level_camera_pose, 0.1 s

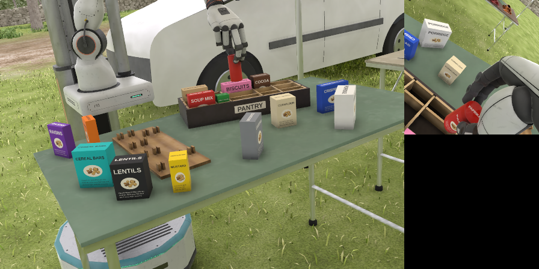R 89 271 1522, 2 100 -1, 36 -1 -93, 35, tips 22 37 176, 34 92 178, 9 97 178, -14 61 79, -31 59 72. Base. Camera 491, -4 34 94, 99 12 0
R522568630502600499536499407035t500500500i500500500m500500500r500500500l500500500 B500500500

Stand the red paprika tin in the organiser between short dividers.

R512568638500600500529500404021t501519495i498492498m500490496l501500500
